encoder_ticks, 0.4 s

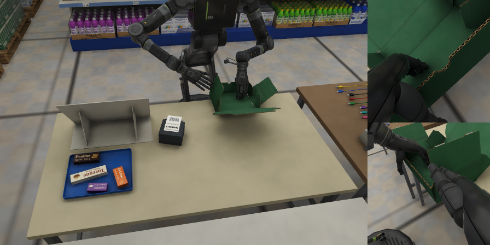R joints 34 65 -58 107 112 -42 -11, 344 -174 870, -40 52 -75, 80 60 -1, 30, tips 55 104 74, 27 144 96, 4 153 102, -18 145 97, -40 123 85. L joints 27 25 -55 106 10 -70 43, 434 52 794, 5 -1 -100, -95 30 -5, 96, tips 16 8 123, 21 -104 125, 4 -107 125, -12 -107 122, -28 -105 102. Torso joints 334. Base. Camera 1632 -639 1843, -68 19 -71, 25 97 2
2434,2789,1384,3260,3321,1567,1921,30,55,104,74,27,144,96,4,153,102,-18,145,97,-40,123,85,2358,2336,1420,3257,2164,1257,2533,96,16,8,123,21,-104,125,4,-107,125,-12,-107,122,-28,-105,102,334,0,0,2048

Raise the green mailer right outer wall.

2365,2877,1450,3221,3464,1511,1759,28,55,105,74,27,144,96,4,154,102,-18,145,97,-40,123,85,2361,2334,1417,3242,2188,1247,2525,83,15,8,123,21,-106,125,5,-93,127,-13,-107,122,-28,-104,103,334,0,0,2048
